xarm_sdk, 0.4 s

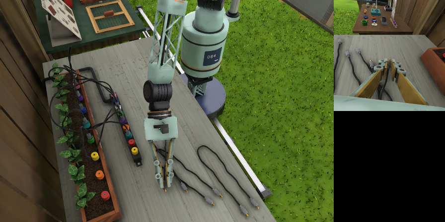R 824 -627 55, 73 -23 -65, -29 -96 1, 13. Camera 1154 -759 930, -57 24 -79, 40 92 0
arm.set_servo_cartesian([823.8, -627.3, 54.6, 178.8, -49.6, -16.0])
arm.set_gripper_position(61)

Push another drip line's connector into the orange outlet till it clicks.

arm.set_servo_cartesian([778.0, -578.0, 79.3, 174.6, -41.0, -1.1])
arm.set_gripper_position(1)
